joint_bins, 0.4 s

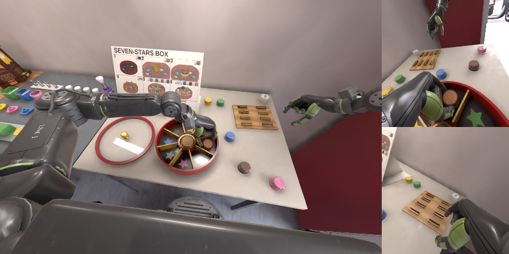R joints 84 81 -86 98 105 -49 8, 487 -362 110, -6 37 -93, 99 17 0, 33, tips 15 14 124, 15 80 125, 6 44 74, -10 41 66, -21 39 60. L joints 79 35 -92 113 83 -45 23, 370 -29 47, -29 -18 -94, -51 86 0, 22, tips 15 -20 124, 15 -71 125, 6 -44 68, -10 -41 61, -21 -41 55. Torso joints 364. Base. Camera 96 6 504, 59 7 -80, 11 -99 0

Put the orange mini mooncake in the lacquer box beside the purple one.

128 128 128 128 128 128 128 89 128 128 128 128 128 128 128 128 128 128 128 128 128 128 128 125 128 127 127 125 130 127 19 128 128 128 128 128 128 128 128 128 128 128 128 128 128 128 128 128 128 128
